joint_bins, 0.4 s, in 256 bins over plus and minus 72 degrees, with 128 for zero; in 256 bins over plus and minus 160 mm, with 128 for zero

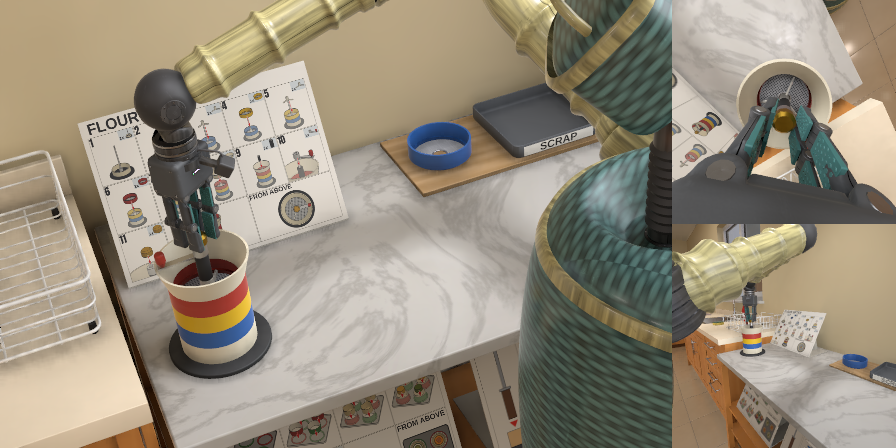R joints 120 23 59 93 -63 -73 -124, 780 -26 229, 0 -1 -100, -4 100 -1, 26. Torso joints 627. Camera -258 927 1208, 51 -63 -58, -82 -56 -11

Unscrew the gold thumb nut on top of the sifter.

124 130 134 128 123 124 80 47 128
